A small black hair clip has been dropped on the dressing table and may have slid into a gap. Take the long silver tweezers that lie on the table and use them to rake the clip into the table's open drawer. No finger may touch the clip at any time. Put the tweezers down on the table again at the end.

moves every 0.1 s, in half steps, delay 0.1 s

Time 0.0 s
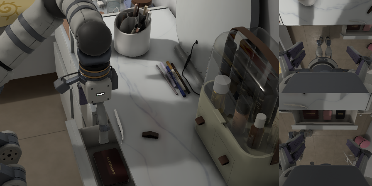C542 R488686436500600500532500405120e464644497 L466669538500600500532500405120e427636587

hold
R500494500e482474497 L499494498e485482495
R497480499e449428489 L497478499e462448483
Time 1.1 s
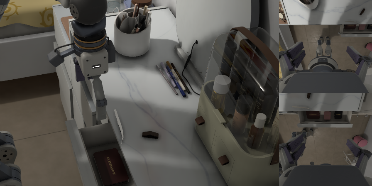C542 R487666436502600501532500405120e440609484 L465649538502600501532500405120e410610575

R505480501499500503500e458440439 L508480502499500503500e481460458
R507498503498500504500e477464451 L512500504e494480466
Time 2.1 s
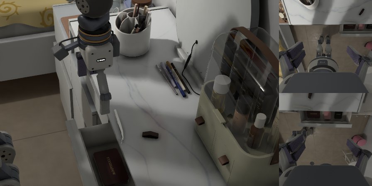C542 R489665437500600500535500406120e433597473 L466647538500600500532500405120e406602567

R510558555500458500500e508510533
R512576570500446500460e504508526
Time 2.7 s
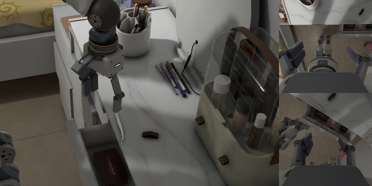C542 R492686456499600499577500436080e436600482 L466646538500600500532500405120e406602567

R515584580502436499460
R515582580502438499470
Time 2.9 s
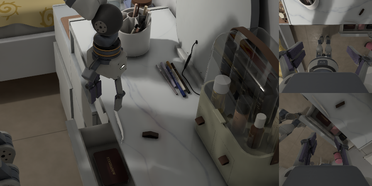C542 R494694464499600499589500454043e438602483 L466646538500600500532500405120e406602567

R514582581503438501500
R516584581503436501500e544536515
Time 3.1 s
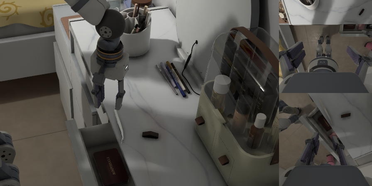C542 R495702472499600499597501474037e441604484 L466646538500600500532500405120e406602567

R515584580502438499500
R515584575503446498500
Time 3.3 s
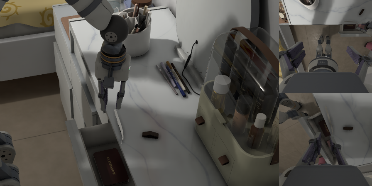C542 R496711480498600499600502495026e446608485 L466646538500600500532500405120e406602567

R515582571503456498500
R513574556502470499500
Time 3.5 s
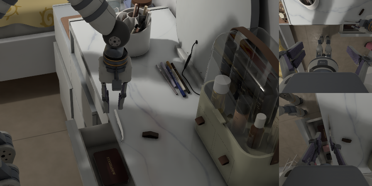C542 R497719487498600500599502513026e450612488 L466646538500600500532500405120e406602567

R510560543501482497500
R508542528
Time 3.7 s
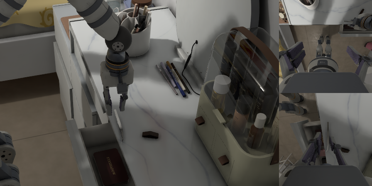C542 R498727492498600499597502523026e454617490 L466646538500600500532500405120e406602567

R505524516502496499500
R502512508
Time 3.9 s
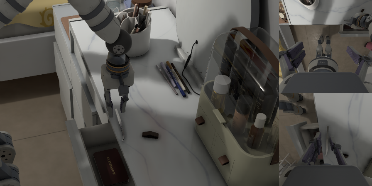C542 R499730495499600499597501525026e456620491 L466646538500600500532500405120e406602567

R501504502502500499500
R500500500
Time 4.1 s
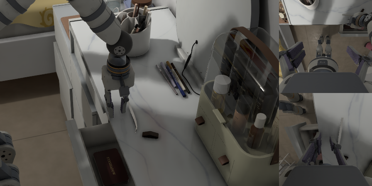C542 R499731495499600500597501526026e457622492 L466646538500600500532500405120e406602567

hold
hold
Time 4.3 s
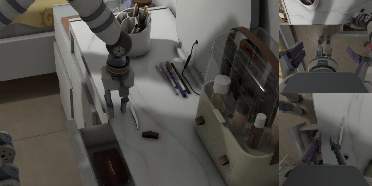C542 R499731495499600500597501525026e457621491 L466646538500600500532500405120e406602567

R506498506
R515496514
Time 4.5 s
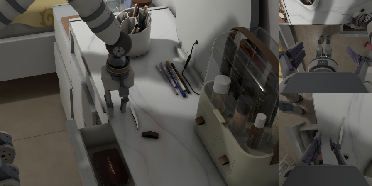C542 R499731495499600500597501525026e457621491 L466646538500600500532500405120e406602567

R530496526
R540500535
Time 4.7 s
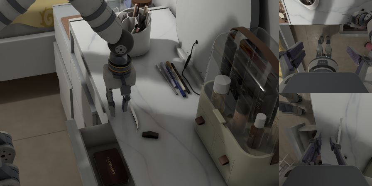C542 R501731497499600500597501525026e457622492 L466646538500600500532500405120e406602567

R539504537e511534526
R534508533
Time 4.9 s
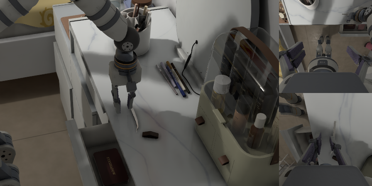C542 R505731501499600500597501525026e458625494 L466646538500600500532500405120e406602567

R525506522
R515506514
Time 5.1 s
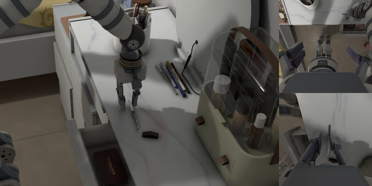C542 R508732504499600500597501525026e459628496 L466646538500600500532500405120e406602566

hold
hold
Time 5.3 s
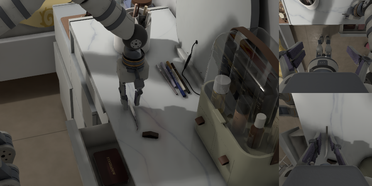C542 R509732505499600500597501525026e460630497 L466646538500600500532500405120e406602567

hold
R502500499
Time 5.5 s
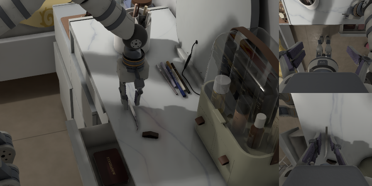C542 R509732505499600500597501525026e460630497 L466646538500600500532500405120e406602567

R504504502
R507506503
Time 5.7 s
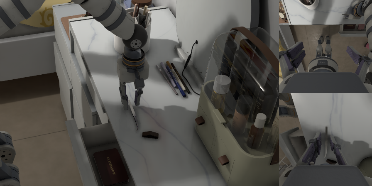C542 R509732505499600500597501525026e460630497 L466646538500600500532500405120e406602567

R508508505500498500500
R508506505
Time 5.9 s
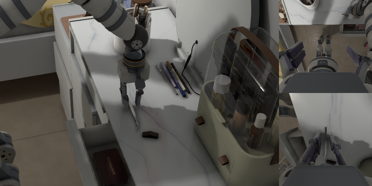C542 R510733505499600500597501525026e460631497 L466646538500600500532500405120e406602567

R504508502500498500500
R501512502
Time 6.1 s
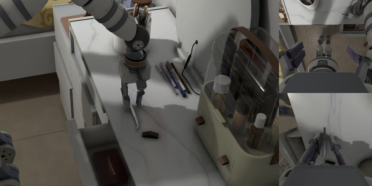C542 R511734506499600500597501526026e461632497 L466646538500600500532500405120e406602567

R500514500
R500512500
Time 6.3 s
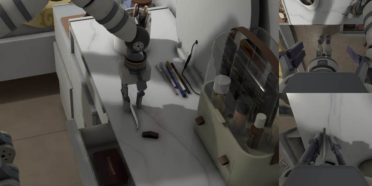C542 R511735506499600500596501526026e461633497 L466646538500600500532500405120e406602567

R500512500
R500500500
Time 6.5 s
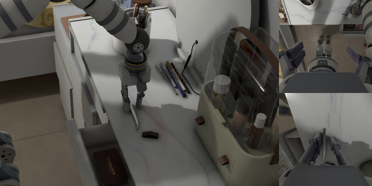C542 R511736506499600500597501526026e462633497 L466646538500600500532500405120e406602567

hold
hold
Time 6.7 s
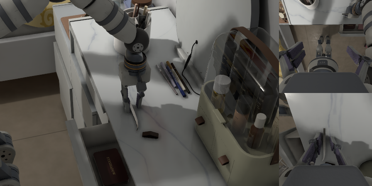C542 R511736506499600500597501526026e462633497 L466646538500600500532500405120e406602567

hold
hold
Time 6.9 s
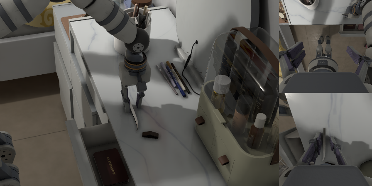C542 R511736506499600500597501526026e462633497 L466646538500600500532500405120e406602567

hold
R500504500
R500506500
hold
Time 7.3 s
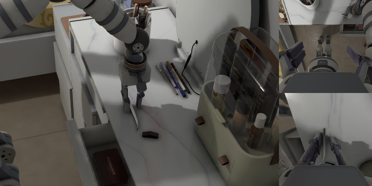C542 R511736506499600500597501526026e462633497 L466646538500600500532500405120e406602567

hold
R500506500500500500490
R500506500500500500490
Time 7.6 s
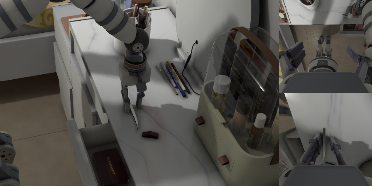C542 R511736506500600500597500526026e462633497 L466646538500600500532500405120e406602567

R500506500500500500490
hold
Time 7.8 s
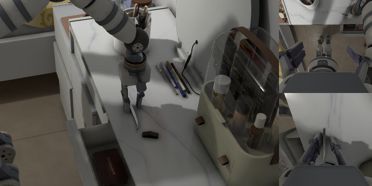C542 R511736506500600500597500526025e462633497 L466646538500600500532500405120e406602567

hold
R498506501501500502490
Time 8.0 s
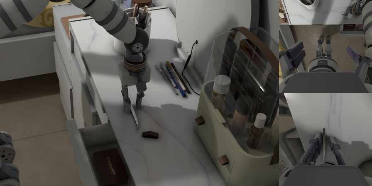C542 R511736506500600500597500526017e462633497 L466646538500600500532500405120e406602567

hold
hold
